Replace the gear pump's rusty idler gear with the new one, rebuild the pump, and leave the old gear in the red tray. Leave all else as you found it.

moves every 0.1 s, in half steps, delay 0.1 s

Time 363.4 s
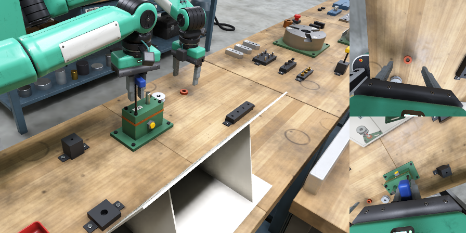C536 R480607419500600500410500456017e408568362 L517630493501600500575500434080e462562568

R497500499499610498500
R498500501499608498500
R498500501499610498500
R497500499500610500500
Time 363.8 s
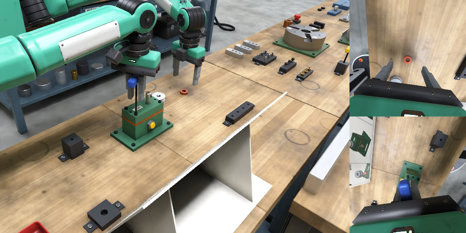C536 R480607419500600500406500534017e408566362 L517630493501600500575500434080e462562568

R497500499500608500500
R497500499499608498500
R497500499499610498500
R497500499499610498500
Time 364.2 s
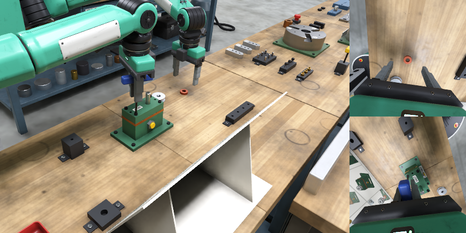C536 R480607419500600499460501592017e408565362 L517630493501600500575500434080e462562568

R497500499500610500500
R497500499500610500500
R497500499500610500500
R497500499497610499500
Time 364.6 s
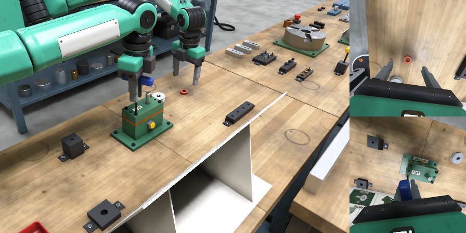C536 R480607419500600500539500592017e407563362 L517630493501600500575500434080e462562568

R497500499498610501500
R497500499500610500500
R497500499500610500500
R497500499499608498500
